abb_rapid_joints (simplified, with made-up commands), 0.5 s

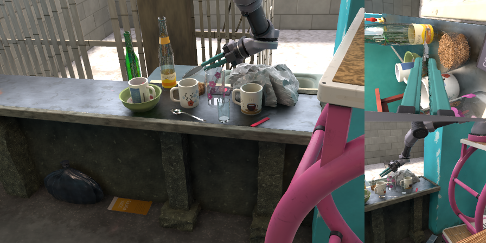R joints 21 103 -44 67 -6 -93 -19, 854 -491 113, 87 19 -46, -45 -10 -89, 9. Camera 255 625 654, 47 -71 -52, -86 -50 -9
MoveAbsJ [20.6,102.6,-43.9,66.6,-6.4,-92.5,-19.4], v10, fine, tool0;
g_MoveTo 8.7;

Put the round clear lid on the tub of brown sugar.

MoveAbsJ [20.6,102.8,-43.8,66.3,-6.2,-92.0,-19.5], v10, fine, tool0;
g_MoveTo 44.7;
